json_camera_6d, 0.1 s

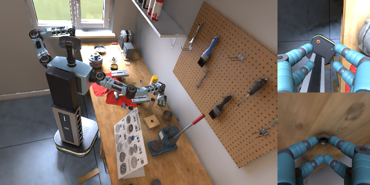R 232 123 1684, 15 82 55, 58 -53 63, 18, tips 19 -17 130, 19 17 131, -19 5 127, -19 -6 127. L -649 -424 1714, -20 65 74, 94 -8 33, 36, tips 19 26 131, 19 -26 131, -19 -26 131, -19 25 131. Base. Camera 1281, 19 -66 -72
{"right": {"position": [0.232, 0.123, 1.684], "rotation": [-0.803, -0.223, 0.553, 0.577, -0.525, 0.626], "gripper": 0.018, "thumb": [0.019, -0.017, 0.130], "index": [0.019, 0.017, 0.131], "middle": [-0.019, 0.005, 0.127], "ring": [-0.019, -0.006, 0.127]}, "left": {"position": [-0.649, -0.424, 1.714], "rotation": [-0.276, -0.759, 0.590, 0.940, -0.085, 0.331], "gripper": 0.036, "thumb": [0.019, 0.026, 0.131], "index": [0.019, -0.026, 0.131], "middle": [-0.019, -0.026, 0.131], "ring": [-0.019, 0.025, 0.131]}, "base": [0.000, 0.000, 0.000]}

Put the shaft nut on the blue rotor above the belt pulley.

{"right": {"position": [0.235, 0.114, 1.674], "rotation": [-0.802, -0.221, 0.554, 0.577, -0.525, 0.626], "gripper": 0.003, "thumb": [0.019, -0.007, 0.127], "index": [0.019, 0.001, 0.125], "middle": [-0.019, 0.001, 0.125], "ring": [-0.019, -0.001, 0.125]}, "left": {"position": [-0.649, -0.424, 1.713], "rotation": [-0.276, -0.759, 0.590, 0.940, -0.085, 0.330], "gripper": 0.036, "thumb": [0.019, 0.026, 0.131], "index": [0.019, -0.026, 0.131], "middle": [-0.019, -0.025, 0.131], "ring": [-0.019, 0.025, 0.130]}, "base": [0.000, 0.000, 0.000]}
